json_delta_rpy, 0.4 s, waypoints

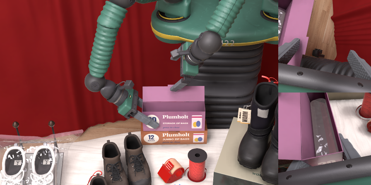R 408 -254 104, -2 76 -65, 100 3 0, 55. L 309 -186 236, -45 -43 -78, -87 -2 50, 110. Camera 1639 -139 1202, -78 -10 -62, -9 99 -5

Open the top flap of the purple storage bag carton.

{"right": {"position": {"x": -0.2, "y": -0.1, "z": 0.3}, "rotation": {"roll": 0.2, "pitch": 0.0, "yaw": 0.0}, "grip": 0.70}, "left": {"position": {"x": 3.4, "y": 0.6, "z": 14.5}}}
